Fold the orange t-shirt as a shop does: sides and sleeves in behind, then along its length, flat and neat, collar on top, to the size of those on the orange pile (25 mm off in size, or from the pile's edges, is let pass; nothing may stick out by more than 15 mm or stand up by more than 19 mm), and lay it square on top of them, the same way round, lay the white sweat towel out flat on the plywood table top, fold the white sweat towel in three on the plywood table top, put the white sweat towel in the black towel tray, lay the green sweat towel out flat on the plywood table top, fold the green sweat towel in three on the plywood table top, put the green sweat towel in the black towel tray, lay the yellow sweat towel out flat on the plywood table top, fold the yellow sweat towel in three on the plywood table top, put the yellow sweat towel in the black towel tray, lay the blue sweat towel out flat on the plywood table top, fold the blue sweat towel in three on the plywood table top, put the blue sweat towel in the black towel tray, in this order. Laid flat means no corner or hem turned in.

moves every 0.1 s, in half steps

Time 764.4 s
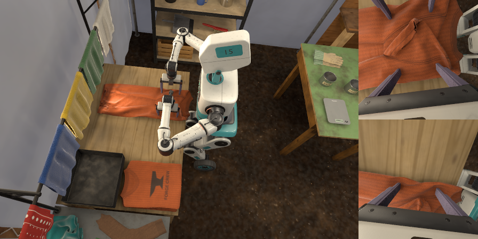C563 R504875492499599489600500493121e521810572 L500875445501599515600500492120e499806360

R500504504 L500508485
R501504504 L500508483
R502504506 L500508483
R500504506 L500508483
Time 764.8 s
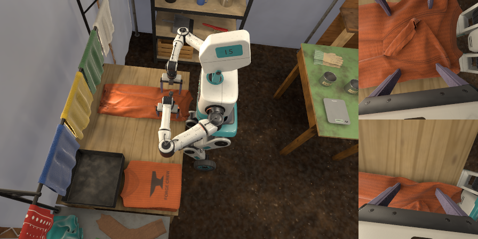C563 R504875493499599489600500493121e522810573 L500875443501599516600500492120e500806358

L500508483
R500504504 L498508486
L499508487
hold
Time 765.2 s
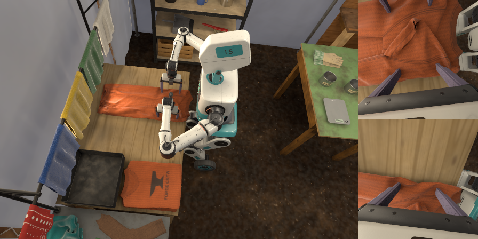C563 R504875493499599489600500493121e522810573 L500875441501599516600500492120e501806356

hold
hold
R501492504 L500496496
R501478504 L500482496496500500500
R498466501 L501468497
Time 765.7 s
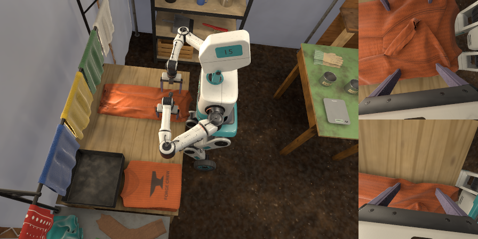C563 R504873494499599490600500493121e522809574 L500873441501599514600500492120e501805356

R500460500 L500460500498500501500
R500462500 L500464500
R499470498501502502500 L500470500498500501500
R499484498 L500482500
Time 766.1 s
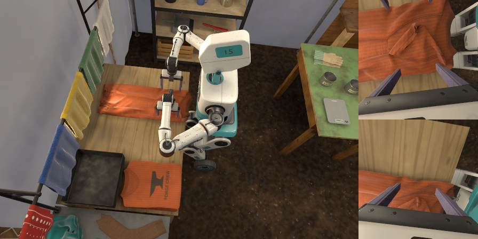C563 R504865494499599490600500492121e522806573 L500866441501599513600500492120e501801357

R500494500
hold
hold
R504512499 L503512501
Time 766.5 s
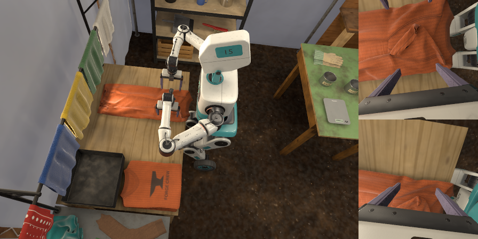C563 R504864494498599490600501492121e522805573 L500865441501599513600500492120e500800357

R509524496499500498500 L505524502
R512532497 L507530501
R510534498 L509532501502500499500
R510534498 L509532501
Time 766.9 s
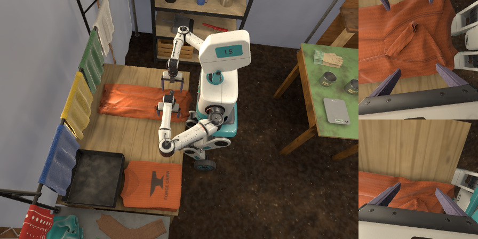C563 R506871493499599490600500492121e522809573 L501871441501599513600500492120e500804357

R510528498499498498500 L507526501
R506516500 L503514501
R502504499500500500500
L500502500
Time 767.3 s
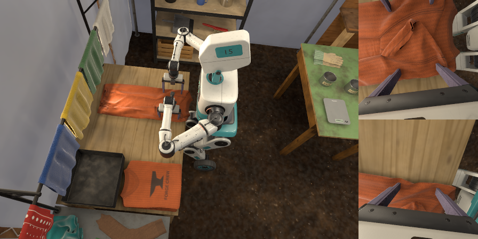C563 R507874493500599489600499493121e523811573 L502874441501599513600500492120e501806357

hold
hold
R500502500
R500504500 L500502500
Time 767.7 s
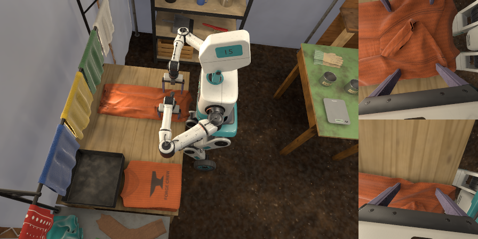C563 R507874493500599490600500493121e522811573 L502874441501599513600500492120e501806357

R500504500 L500504500
R500504500 L500504500
L500504500
L501506502
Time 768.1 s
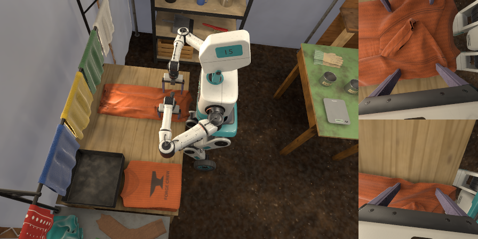C563 R507875493500599490600500493121e523811573 L502875441501599513600500492120e501806357

L501504502
R500504500
R502504499 L502504499
R506502498 L508504499
